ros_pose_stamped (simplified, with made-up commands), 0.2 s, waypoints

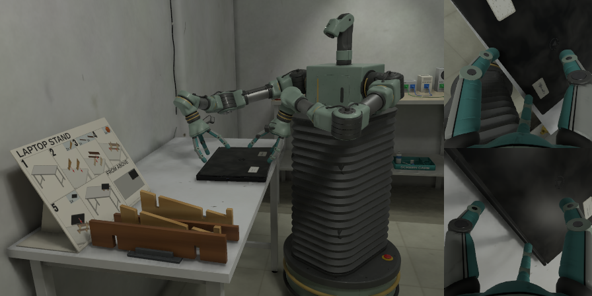R 553 -274 804, -25 30 -92, 43 89 17, 127, tips 0 -70 150, 71 41 147, -39 49 150. L 399 -84 807, 21 -32 -92, 57 -73 38, 118, tips 0 82 147, 55 -11 152, -62 -8 150. Base. Camera 1471 945 1245, -60 -75 -27, -77 64 -5
right_pose: {position: {x: 0.5531, y: -0.2745, z: 0.8043}, orientation: {x: -0.206, y: -0.958, z: -0.121, w: 0.159}}
right_gripper: {position: 0.1272}
right_thumb: {thumb_x: 0.0000, thumb_y: -0.0704, thumb_z: 0.1500}
right_index: {index_x: 0.0707, index_y: 0.0408, index_z: 0.1467}
right_middle: {middle_x: -0.0389, middle_y: 0.0492, middle_z: 0.1499}
left_pose: {position: {x: 0.3989, y: -0.0841, z: 0.8074}, orientation: {x: 0.928, y: 0.317, z: 0.046, w: 0.189}}
left_gripper: {position: 0.1176}
left_thumb: {thumb_x: 0.0000, thumb_y: 0.0819, thumb_z: 0.1467}
left_index: {index_x: 0.0549, index_y: -0.0107, index_z: 0.1515}
left_middle: {middle_x: -0.0621, middle_y: -0.0076, middle_z: 0.1499}
base: {forward: 0.0000, left: 0.0000, turn_left: 0.000}

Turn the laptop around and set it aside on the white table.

right_pose: {position: {x: 0.5529, y: -0.2749, z: 0.8210}, orientation: {x: -0.203, y: -0.958, z: -0.125, w: 0.160}}
right_gripper: {position: 0.1394}
right_thumb: {thumb_x: 0.0000, thumb_y: -0.0810, thumb_z: 0.1470}
right_index: {index_x: 0.0707, index_y: 0.0408, index_z: 0.1468}
right_middle: {middle_x: -0.0565, middle_y: 0.0460, middle_z: 0.1490}
left_pose: {position: {x: 0.4002, y: -0.0841, z: 0.8235}, orientation: {x: 0.931, y: 0.309, z: 0.048, w: 0.190}}
left_gripper: {position: 0.1333}
left_thumb: {thumb_x: 0.0000, thumb_y: 0.0820, thumb_z: 0.1466}
left_index: {index_x: 0.0653, index_y: -0.0261, index_z: 0.1496}
left_middle: {middle_x: -0.0697, middle_y: -0.0349, middle_z: 0.1478}
base: {forward: -0.0001, left: -0.0003, turn_left: 0.001}
